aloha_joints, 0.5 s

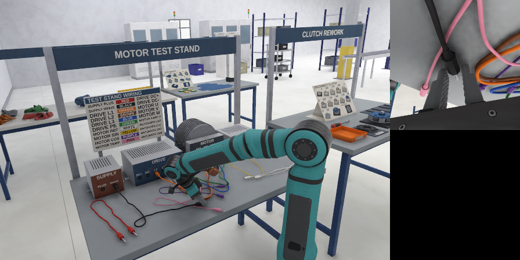R joints -28 -7 123 -21 86 140, 459 118 19, -14 -48 -87, 96 -28 0, 20. Base. Camera -438 643 735, 82 -46 -33, -51 -86 -5
[-0.483, -0.124, 2.153, -0.371, 1.498, 2.438, 0.19, 0.000, 0.000, 0.000]

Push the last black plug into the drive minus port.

[-0.493, -0.118, 2.148, -0.367, 1.499, 2.448, 0.19, 0.000, 0.000, 0.000]
